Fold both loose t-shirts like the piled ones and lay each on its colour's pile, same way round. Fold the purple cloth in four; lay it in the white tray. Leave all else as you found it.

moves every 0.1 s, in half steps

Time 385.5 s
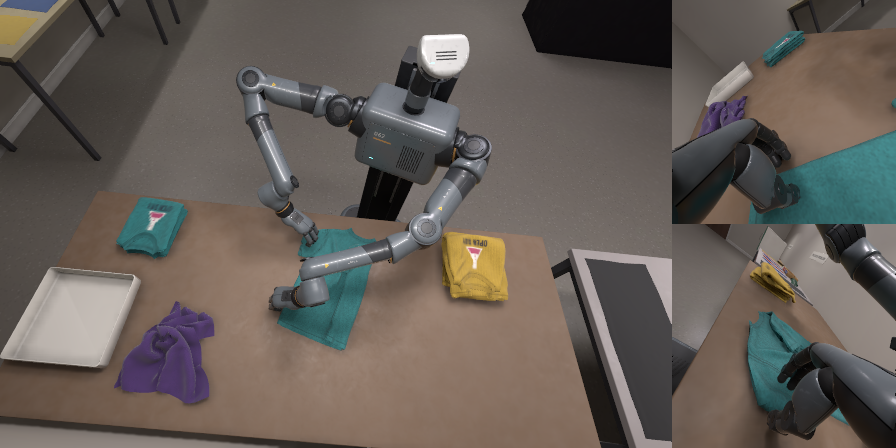C561 R493762385509599494585489448039t517519624i526574625m506574625r485574621e447670471 L481764320509600499599491489034t517479624i526428625m506427625r485428621e577695354

hold
hold
R498510502500500498500 L500506498
R498520504498498498500 L500512498
R498524504498498496500 L498514498
R498524502498498496500 L498512500
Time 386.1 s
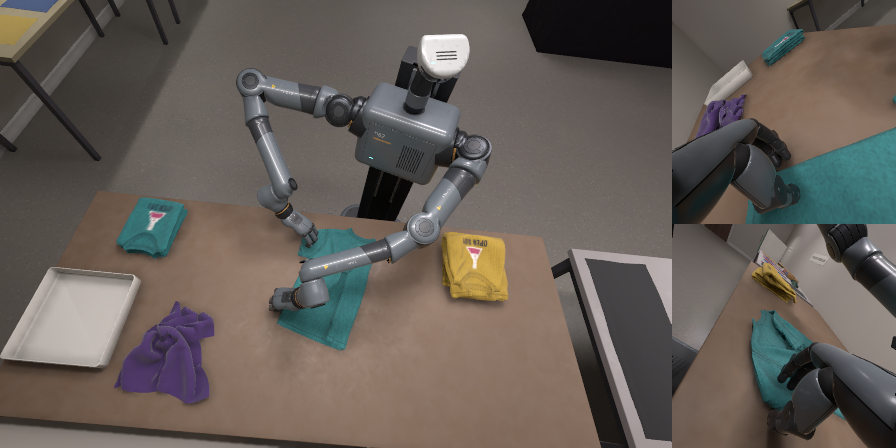C561 R492765385510599494585488449039t517519624i526574625m506574625r485574621e447673470 L481766319509600499599491489034t517479624i526428625m506427625r485428621e576696356

L498508500
R500504500
hold
hold
Rt500502500i500498500m500498500r500498500 L504504498t500499500r500502500
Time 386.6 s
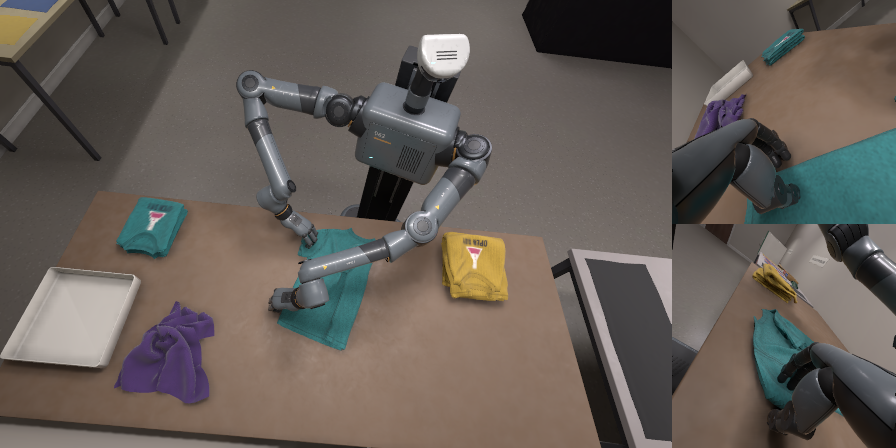C561 R492767386512599494585487450038t517520623i526574625m506574625r485574621e447674470 L480767319508600499599492489034t517479624i526428625m506428624r485428621e575696357

R502504498t500504500i500497500r501494500 Lt500494499i500502500m500501500r501506500
R504504496t501513498i499493499m500496499 L506506499t501487497i499507499m500504499
R506504497t501517497i499491498m500495499r500495500 L508506499t501483496i499510498m500505499
Rt502523494i499487497m500492498r500496500 L508504497t502479494i499513497m500507499r500503500
R504500498t502520493i499487497m500492498r500496500 L506502499t502481494i499512497m500507499r500503500
